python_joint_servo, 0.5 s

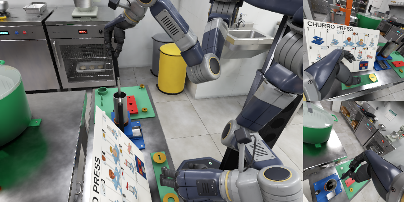R joints -53 67 38 91 -73 -101 33, 536 -99 370, 13 9 -99, 64 -77 1, 9, tips 15 31 124, 24 54 125, 6 56 125, -10 43 56, -22 41 51. L joints -1 15 62 106 49 -114 -15, 387 287 191, 7 -74 -67, -100 -9 0, 59, tips 15 -9 124, 23 -84 125, 6 -84 125, -10 -41 66, -21 -39 60. Torso joints 616. Base. Camera 532 580 643, -17 -79 -59, -98 18 4
right.servo_j([-0.929, 1.172, 0.667, 1.583, -1.277, -1.757, 0.582])
right.gripper.move(0.009)
right.move_thumb(0.015, 0.031, 0.124)
right.move_index(0.024, 0.054, 0.125)
right.move_middle(0.006, 0.056, 0.125)
right.move_ring(-0.010, 0.043, 0.056)
right.move_little(-0.022, 0.041, 0.051)
left.servo_j([-0.014, 0.268, 1.074, 1.855, 0.856, -1.991, -0.269])
left.gripper.move(0.059)
left.move_thumb(0.015, -0.009, 0.124)
left.move_index(0.023, -0.084, 0.125)
left.move_middle(0.006, -0.084, 0.125)
left.move_ring(-0.010, -0.041, 0.066)
left.move_little(-0.021, -0.039, 0.060)
torso.move(0.616)
base.move(0.000, 0.000, 0.000)

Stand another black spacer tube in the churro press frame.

right.servo_j([-0.970, 1.073, 0.690, 1.646, -1.237, -1.722, 0.622])
right.gripper.move(0.000)
right.move_thumb(0.017, 0.043, 0.121)
right.move_index(0.022, 0.047, 0.123)
right.move_middle(0.006, 0.050, 0.122)
right.move_ring(-0.010, 0.044, 0.055)
right.move_little(-0.021, 0.041, 0.051)
left.move_thumb(0.015, -0.008, 0.124)
left.move_ring(-0.010, -0.041, 0.065)
